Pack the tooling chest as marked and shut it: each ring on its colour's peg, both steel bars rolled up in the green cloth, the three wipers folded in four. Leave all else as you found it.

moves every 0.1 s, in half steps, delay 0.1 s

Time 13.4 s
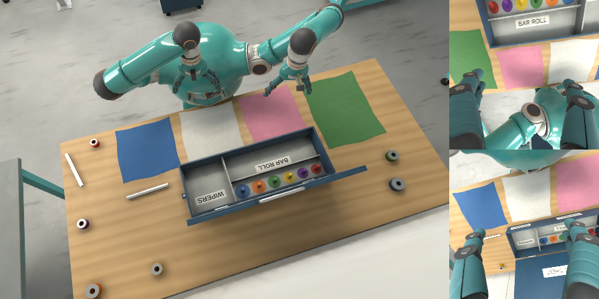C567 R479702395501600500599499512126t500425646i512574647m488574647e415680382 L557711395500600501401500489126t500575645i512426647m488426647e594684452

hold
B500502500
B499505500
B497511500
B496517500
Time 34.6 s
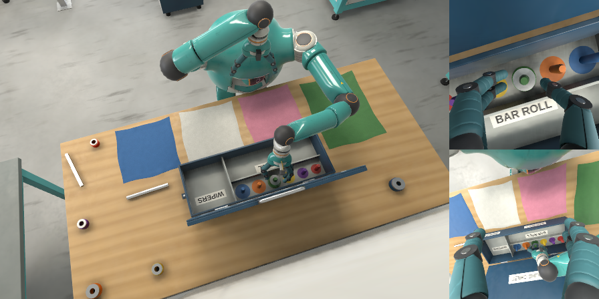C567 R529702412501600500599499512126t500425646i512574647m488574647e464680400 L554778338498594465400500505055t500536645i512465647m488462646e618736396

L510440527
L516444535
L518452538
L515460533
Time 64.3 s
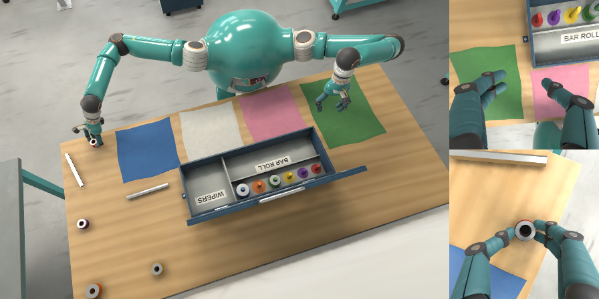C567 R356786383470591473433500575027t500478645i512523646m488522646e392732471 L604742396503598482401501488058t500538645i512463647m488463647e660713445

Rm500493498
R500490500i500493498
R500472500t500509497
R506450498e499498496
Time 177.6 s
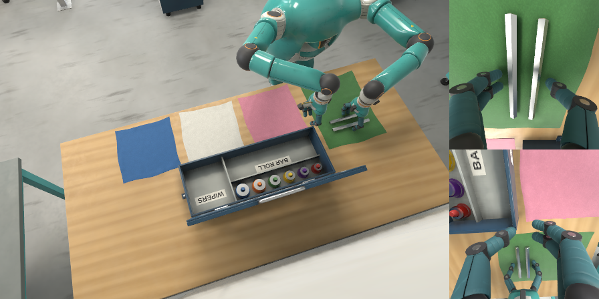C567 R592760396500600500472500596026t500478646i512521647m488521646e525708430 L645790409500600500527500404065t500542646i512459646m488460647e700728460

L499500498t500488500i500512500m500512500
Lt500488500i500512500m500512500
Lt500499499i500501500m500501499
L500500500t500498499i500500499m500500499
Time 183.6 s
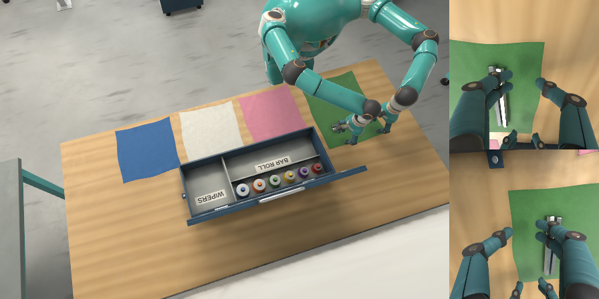C567 R633781385499600503472497596036t500473646i512527647m488526646e569720422 L669783398499600503528503404037t500528646i512474647m488474647e705726462

L500500500
hold
hold
R501504502 L500504500
R499508503 L500508500
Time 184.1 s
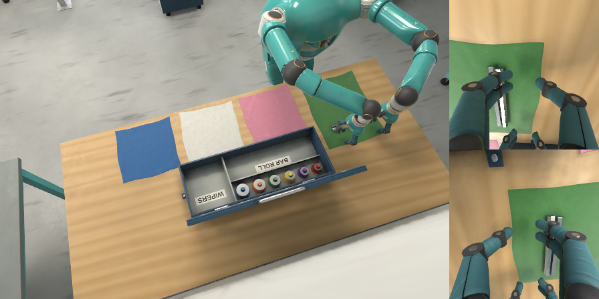C567 R633781385499600503472497596036t500473646i512527647m488526646e569720422 L669783398499600503528503404037t500528646i512474647m488474647e705726462

R498514504 L499514498
R497516507 L501518497
R497520507 L501520497
R499520506 L502520499
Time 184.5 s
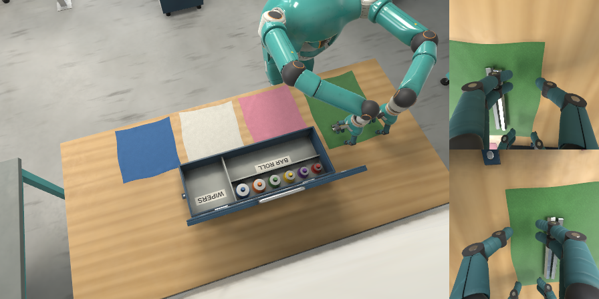C567 R633784386499600503472497596036t500473646i512527647m488526646e568721421 L669786398499600503528503404037t500528646i512474647m488474647e705728462

R499520503 L500520500
R499518503 L500518500
R498516501 L500514500
R498512501 L500512500
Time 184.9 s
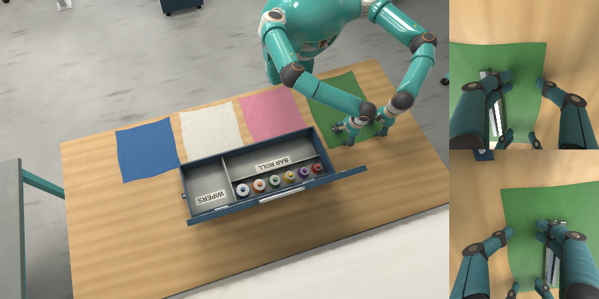C567 R632789387499600503472497596036t500473646i512527647m488526646e567723421 L669790398499600503528503404037t500528646i512474647m488474647e705730462

R500506500
hold
hold
R499504503t500504500i500496500m500496500 L499504503t500496500i500504500m500505500
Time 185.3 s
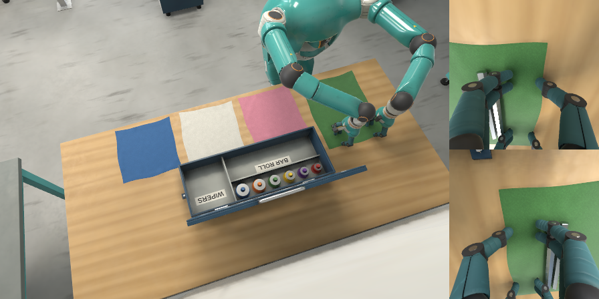C567 R632789387499600503472497596036t500473646i512527647m488526646e567723421 L669791398499600503528503404037t500527646i512474647m488474647e705730462

R499504506t500505500i500495500m500495500 L498504504t500495500i500505500m500506500
R498504508i500495500 L499504506t500495500
R498504508t500505500i500495500m500495500 L498504508t500495500i500505500m500506499
R497504507t500505500i500495500m500495500 Lt500495500i500505500m500506499
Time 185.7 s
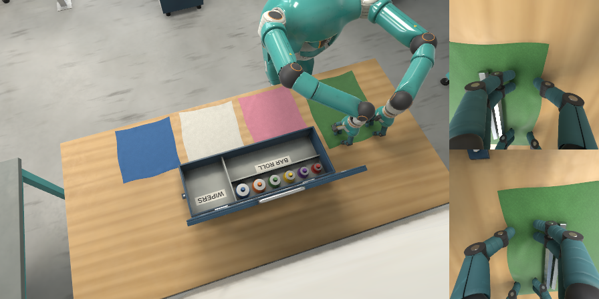C567 R632789388499600502472498596027t500477646i512522647m488522646e566723420 L668791399499600502528502404027t500523645i512478647m488480647e706730462

R497504507t500505500i500495500 L499504506t500495500i500505500m500506500
R498504508t500505500i500495500m500495500 L498504508t500495500i500505500m500505500
R498504508t500505500i500495500m500495500 L498504508t500495500i500505500m500505500
R497504507t500505500i500495500 L499504506t500496500i500505500m500505500
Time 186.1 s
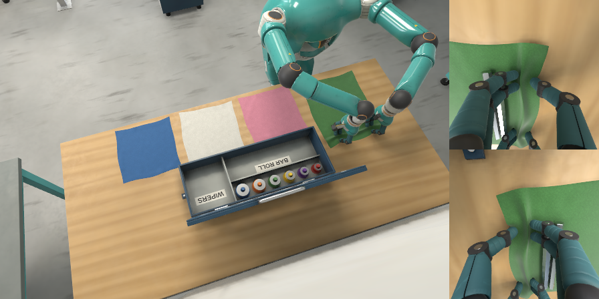C567 R632789390500600502472498596017t500482646i512516647m488516646e565723420 L668791400499600502528502404015t500517645i512484647m488486647e707730463

R497504507t500505500i500495500m500495500 L499504506t500496500i500505500m500505500
R497504507t500505500i500495500m500495500 L498504508t500496500i500505500m500505500
R497504507t500505500i500495500m500495500 Lt500496500i500505500m500505500
R499504506t500505500i500495500m500495500 L501502504t500496500i500505500m500505500
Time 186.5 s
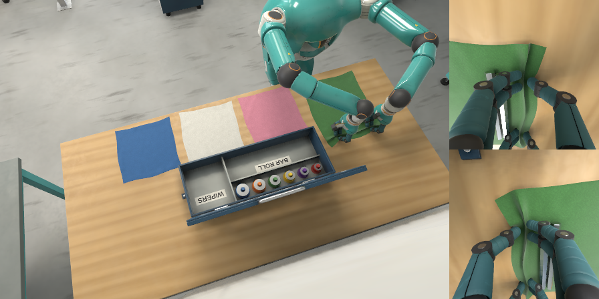C567 R631789391500600502472497596006t500487646i512510647m488511647e564722420 L668791401499600502528503404005t500512645i512490647m488491647e707730463

Rt500505500i500494500m500495500 Lt500496501i500505500m500505500
Rt500505500i500494500m500495500 Lt500496501i500505500m500505500
Rt500506500i500494500m500495500 L500504500t500496500i500505500m500506500
Rt500506499i500493499m500494499 Lt500494500i500506500
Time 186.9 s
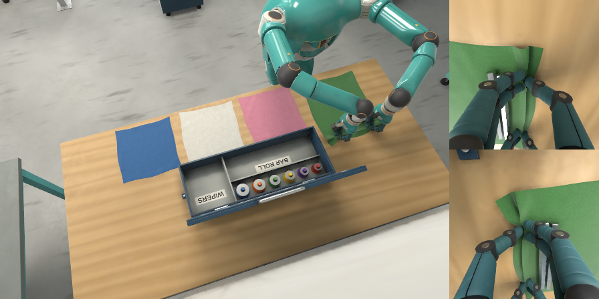C567 R631789391500600503472497596000t500490647i512507648m488507647e564722420 L668791402499600502528503404000t500509646i512494647m488495648e707730463

Rt500502499m500493499 Lt500498499i500501499m500503498
Rt500506497m500496498 Lt500492497i500505498m500507497
Rt500512495i500491496m500492496 Lt500486493i500510495m500512494
Rt500517493i500488494m500489495 Lt500484493i500512495m500514494
R500502500t500517492i500487493m500488494 L501500502t500484493m500514494
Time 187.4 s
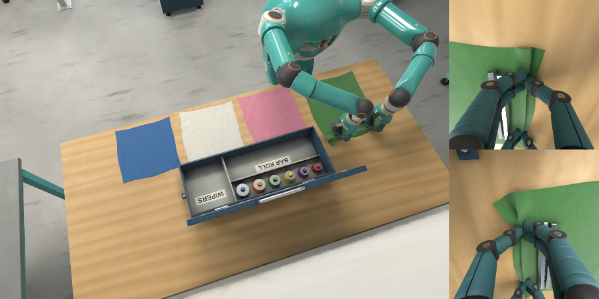C567 R631789391499600503472497596000t500491647i512505648m488506647e564722420 L668791402499600503528503404000t500508646i512496647m488495648e707730463

R498496501 L501496502
R498488501i500488494 L501488502
R498482501 L499482503
R499480503497500499500 L499480506497500499500
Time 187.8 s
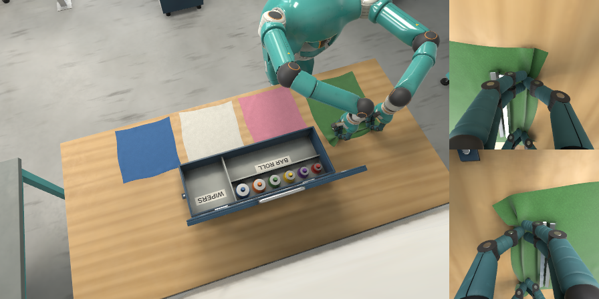C567 R631787391499600503472497596000t500492646i512504647m488506647e564721421 L667788402499600503528503404000t500507646i512496647m488496648e708729464

R497482507494500499500e491478504 L499482510494500499500
R496484512489500498500 L499482513491500497500
R495486515485500495500 L495484515485500495500
R495488518484500494500 L495488518482500495500
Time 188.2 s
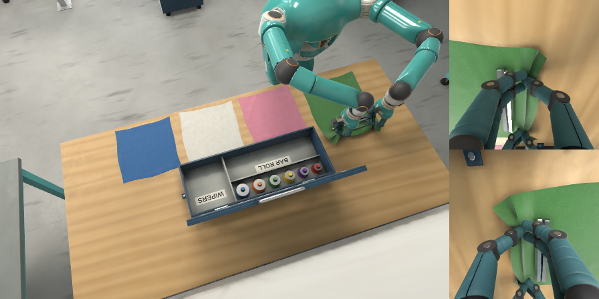C567 R631783394501600495472505596000t500492646i512504647m488506647e560716421 L667785405501600496528495404000t500507646i512496647m488496648e711726466

R493492519482500495500 L495492518482500495500e523482521
R495494518482500495500 L495496518482500495500e519482518
R495498518482500495500 L495498518482500495500
R493500519482500495500 L496500519482500495500
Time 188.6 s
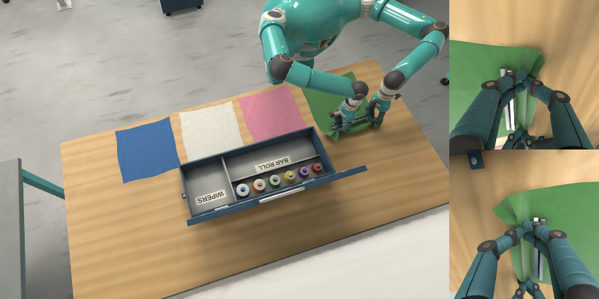C567 R629782397505598482472519594000t500492646i512504647m488505647e554713422 L666784408505598482528481406000t500507646i512496647m488496648e716723471

R495498518482500495500 L495498518481500496500
R494504520482500495500 L493502519481500496500
R494504520482500495500 L496504519482500495500
R493504519482500495500 L494504520482500495500
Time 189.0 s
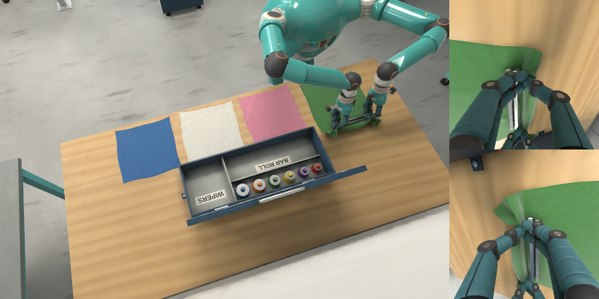C567 R629782401509595470473531591000t500492646i512504647m488505647e551711423 L665784412508595470527469409000t500507646i512496647m488496648e719722473

R493504519482500495500e493488504 L495504518482500495500
R494504516486500497500e498488504 L495504515485500495500
R496502512489500498500 L496504512491500497500
hold
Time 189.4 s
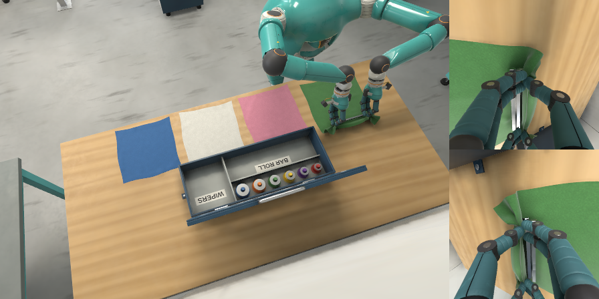C567 R627783404512591459474542587000t500492646i512504647m488505647e549708424 L664784415512590459525457413000t500507646i512496647m488496648e721721475

L501500502
hold
R500500500
hold
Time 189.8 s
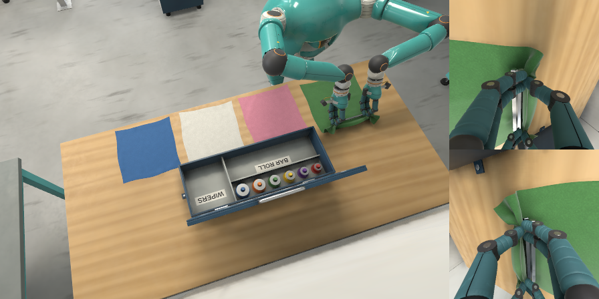C567 R627783404512590458475544586000t500492646i512503647m488505647e549708424 L664785416512590458525457414000t500507646i512496647m488496648e721721475

hold
R499502503 L499502503497500499500
R497502507 L499502506
R496502512497500499500 L498502511
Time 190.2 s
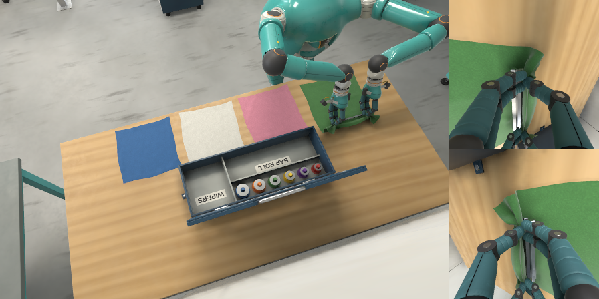C567 R627783405512590458475544586000t500492646i512503647m488505647e549708424 L663785416512590457525455414000t500507646i512496647m488496648e721721476

R495502515496500498500 L497502514497500499500
R495504515496500498500 L497504517
R495504515497500499500m500489495 L495504515497500499500
R495504515497500499500 L495504515497498499500
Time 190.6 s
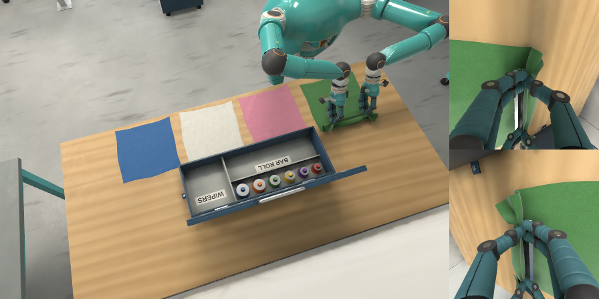C567 R626784408513589455475547585000t500492646i512503647m488505647e548708424 L662785419513589456525454415000t500507646i512496647m488496648e722721476

R495504515497500499500 L495504515497498499500
R494504513497500499500 L495506515497500499500
R495506515497500499500 L497506514497500499500
R495506515 L497506514497500499500
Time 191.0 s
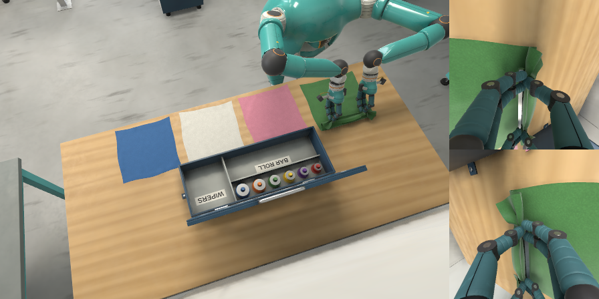C567 R625785411514587453476549584000t500492646i512503647m488505647e548708424 L662786423513588454525452416000t500507646i512496647m488496648e722722476

R495506515497500499500 L497504514496500498500
R498504511 L496504512
R498504508 L498504508
hold
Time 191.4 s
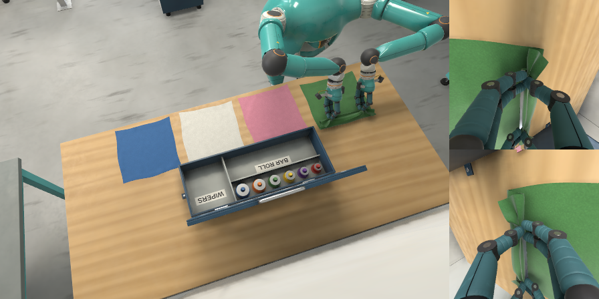C567 R625786414514587452476550583000t500492646i512503647m488505647e548709424 L661787425514587452525450417000t500507646i512496647m488496648e722722476

hold
L500500500
hold
Ri500489495 Lt500486493
R498500501t500509495i500495497m500495497 L498500501t500492495i500505497m500506496
R499500503t500497498i500507499m500506499 L499500503t500504498i500493499m500494498
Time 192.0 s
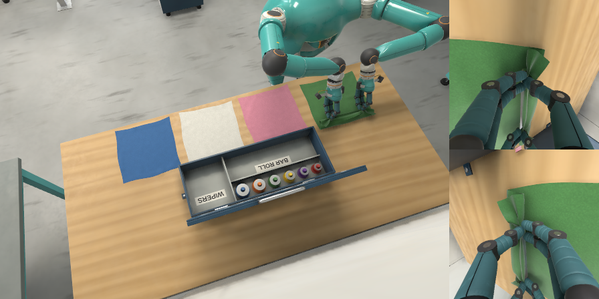C567 R625786414514587452476550583000t500492646i512504647m488505647e548709424 L661787425514587452525450417000t500507646i512496647m488496648e722723476

R498498504501500502500t500489500i500514500m500513500 L499498506t500512500i500486500m500486499
R499498506t500487500i500516500m500514500 L499498506503500501500t500513500i500484500m500485499
R499498506503500501500m500511501e501488504 L498498504m500488501
R499498506t500496500i500506500m500505500e502494503 L498498504503500501500i500494500
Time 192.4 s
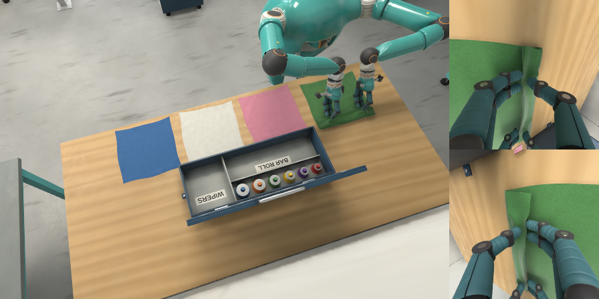C567 R624786415514587453475549584013t500484646i512514646m488514646e549708424 L661787426514587453525451416013t500516645i512486646m488486646e722722476

R499498506e498498501 L499498506t500501500i500498500m500498500
R497498507503500501500 L499498506503500501500
L499500506
R499498503i500499500 L499500503501500502500
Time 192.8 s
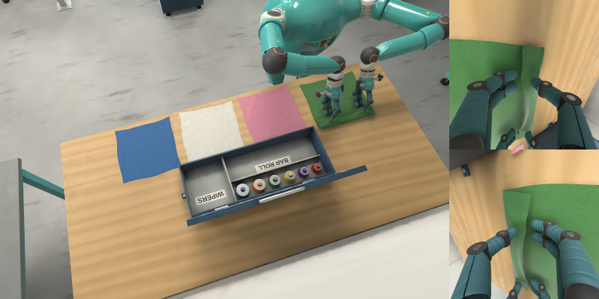C567 R624785416513588455475547585022t500480646i512520647m488519646e548707425 L660787427514588455525453416023t500520645i512481646m488481646e722722476

hold
L500500500
hold
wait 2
R499494506504500502500 L499494506503500501500
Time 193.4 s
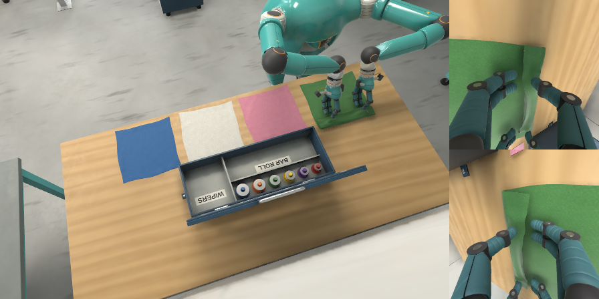C567 R624785416513588455475547585022t500480646i512519646m488519646e548707425 L660787428513588455525453415022t500520645i512481646m488481646e722722476

R498488511508500502500 L498486511508500502500e498482504
R497478517511500502500 L495478515511500502500
R495472518514500503500 L493472519514500503500
R495468518518500505500 L494468520518500505500
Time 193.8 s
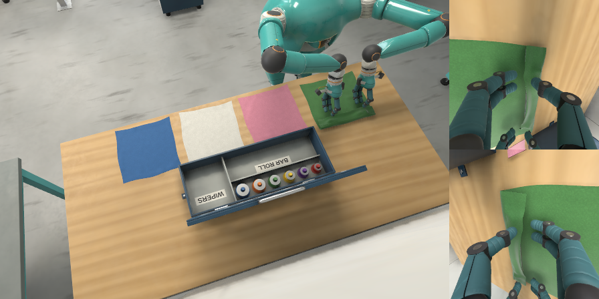C567 R623782419512591460474541587022t500480646i512519646m488519646e547705426 L659783430512591460526459413022t500520645i512481646m488481646e722718477

R495466518519500507500 L495466518519500507500
R497464517519500507500 L497466517519500507500
R495466515519500504500 L497466517519500504500
R495466515519500504500 L495466515519500504500
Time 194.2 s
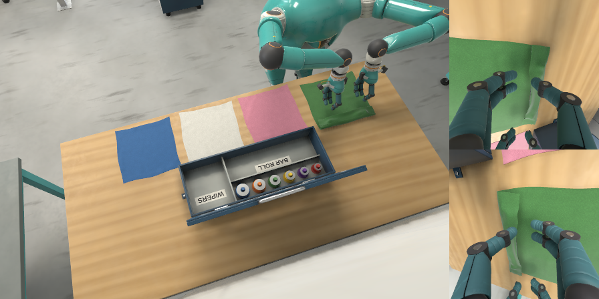C567 R622775423508596472473530592022t500480646i512519646m488519646e545702427 L658777434508596471527470408022t500520645i512481646m488481646e722716479

R495466515518502505500 L494468516519500504500
R498474511515502505500 L496474512515500505500
R498482508511500505500 L498482508509500503500
R498490504 L501490504506500501500
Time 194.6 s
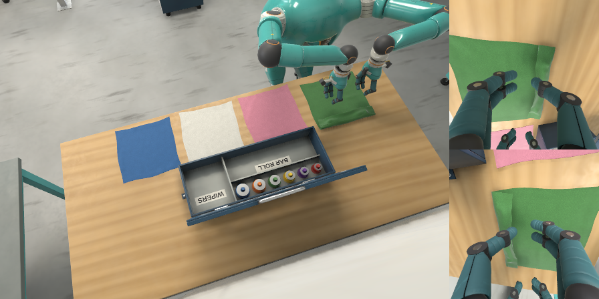C567 R621768427505599485473515595022t500480646i512519646m488519646e544701428 L657770438504599485528484405022t500520645i512481646m488481646e721713479

hold
hold
hold
R502500499502500499500
hold
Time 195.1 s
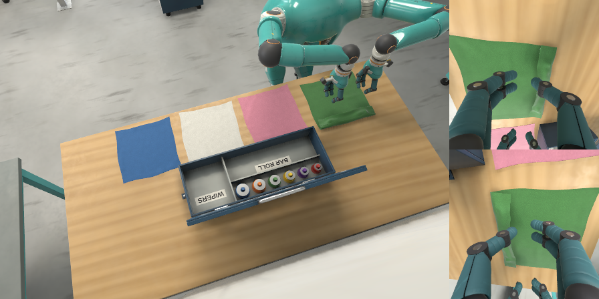C567 R621767427504599486472514595022t500480646i512519646m488519646e544701428 L657769438504599486528486405022t500520645i512481646m488481646e721713479

R501500497500500500500 L501500497
L499500496 B498500500
R501502494 L501500494 B497500500
R503500493 L503500493 B496500500
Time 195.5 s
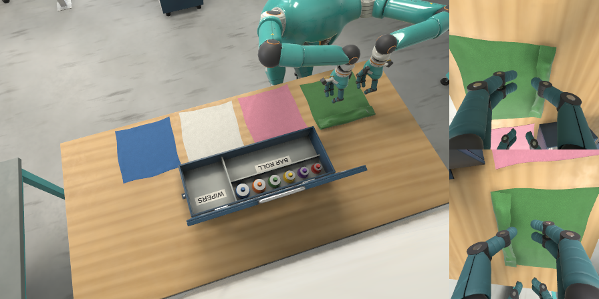C567 R621767427504599487472514595022t500480646i512519646m488519646e544701428 L657769438504599487528486405022t500520645i512481646m488481646e721713479

R503500491 L503500491 B495500500
R503500486 L504500488 B493500500
R502500484e501496502 L505500485 B492500500
R503500486 L503500483 B492500500
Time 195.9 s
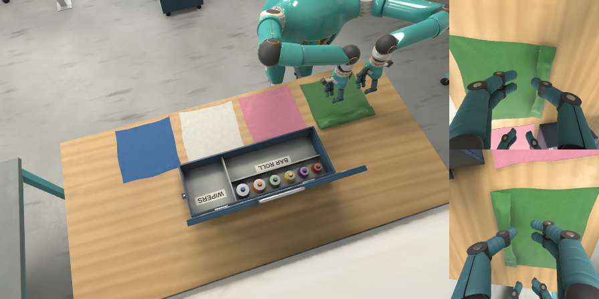C567 R621767427504599487472514595022t500480646i512519646m488519646e544701431 L657769438504599487528486405022t500520645i512481646m488481646e720713481

R505500482 L504500481 B491501500
R506500477 L506500480 B489501500
R507500478 L506500480 B488500500
R507498478 L505500478 B488500500
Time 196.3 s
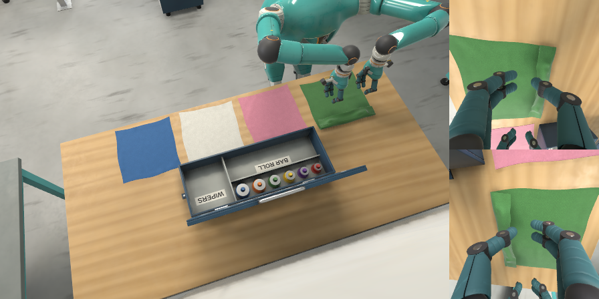C567 R621767426504599487472513595022t500480646i512519646m488519646e544702435 L657769438504599487528486405022t500520645i512481646m488481646e718714485

R505500475 L507500474e496496498 B487500500
R507502471 L510500472 B486500500
R507500471 L508500473 B485501500
R507500471 L506500472500500500500 B485501500
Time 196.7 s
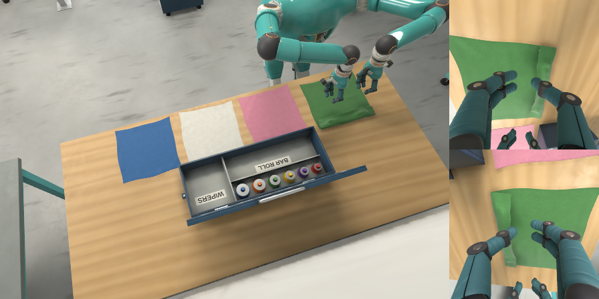C567 R621767426504599487472513595022t500480646i512519646m488519646e544703438 L657769438504599487528486405022t500520645i512481646m488481646e716714488

R507500471 L507500471 B484500500
R508500468 L508500468 B484500500
R508500468 L508500468 B484501500
R508500468 L508500468 B484501500
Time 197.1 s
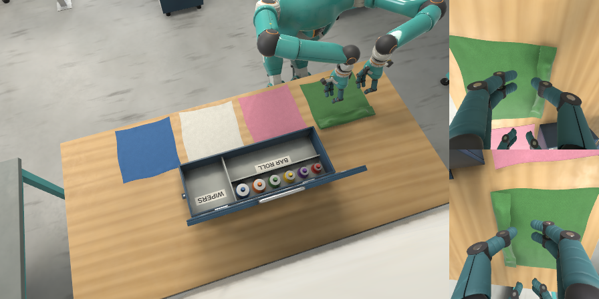C567 R621767427504599487472513595022t500480646i512519646m488519646e544704444 L657769438504599487528486405022t500520645i512481646m488481646e712715493

R510500467 L510500467 B483500500
R509500466 L509500466 B482500500
R507500467 L507500467 B482500500
R508500468 L509500470 B483501500
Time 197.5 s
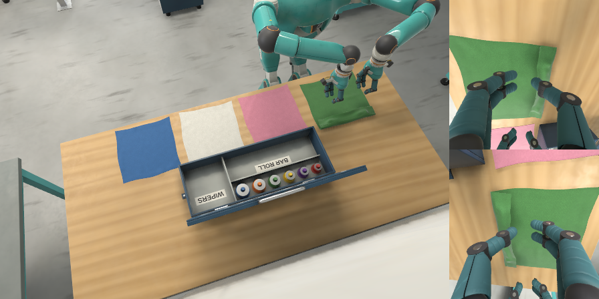C567 R621767427504599487472513595022t500480646i512519646m488519646e546707452 L657769438504599487528486405022t500520645i512481646m488481646e707716498

R510500467 L510500467 B484501500
R510500467 L510500467 B484501500
R508500468 L508500468 B484500500
R509500470 L507500471 B484500500
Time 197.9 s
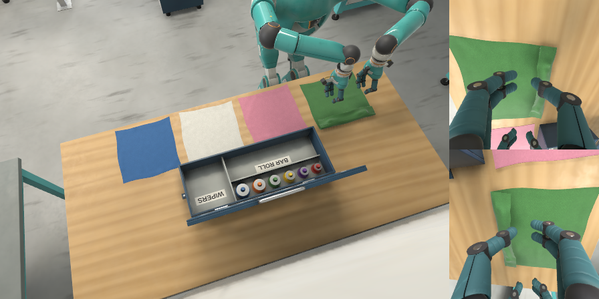C567 R621767426504599487472513595022t500480646i512519646m488519646e548709458 L657769438504599487528486405022t500520645i512481646m488481646e702717503

R509500470 L507500471500500500500 B484500500
R507500471 L509500470 B485501500
R507500471e518498502 L507500471 B485501500
R506500472e516500502 L507500474 B486500500
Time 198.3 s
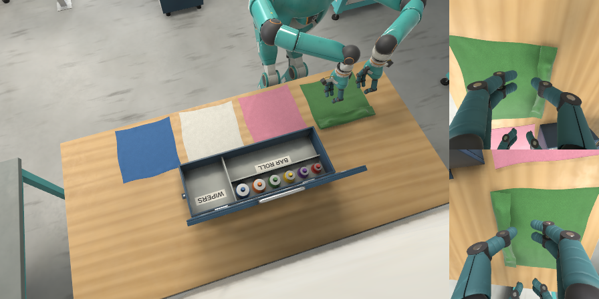C567 R621767427504599487472513595022t500480646i512519646m488519646e549710463 L657769438504599487528486405022t500520645i512481646m488481646e698718506

R508500476 L506500477 B487500500
R505500475 L505500475 B488500500
R506502477 L506502477 B489501500
R506500480 L506500480 B490501500
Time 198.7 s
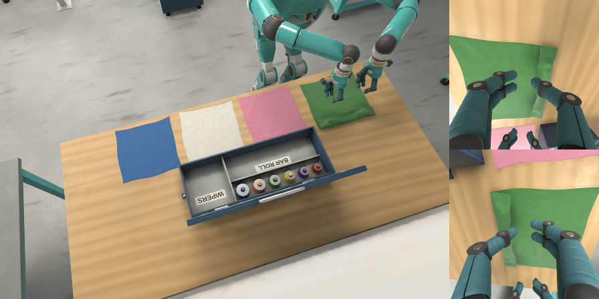C567 R621767427504599487472513595022t500480646i512519646m488519646e552711468 L657769438504599487528486405022t500520645i512481646m488481646e693719509

R505500482 L505498482 B491500500
R505500485 L505500485 B491500500
R502500484 L501500487 B492500500
R502500489 L502500489 B494500500
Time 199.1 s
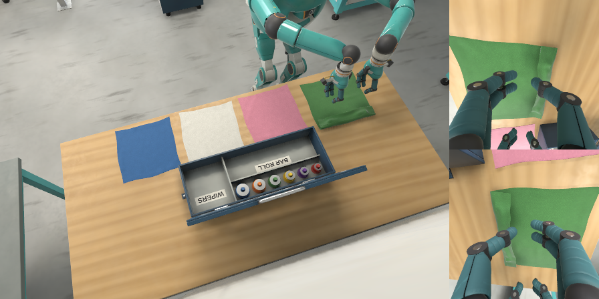C567 R621767427504599487472513595022t500480646i512519646m488519646e555712473 L657769438504599487528486405022t500520645i512481646m488481646e689719512

R504500492 L503500491 B495500500
R502502492 L502502492 B496500500
R501500494 L501500494
B499500500
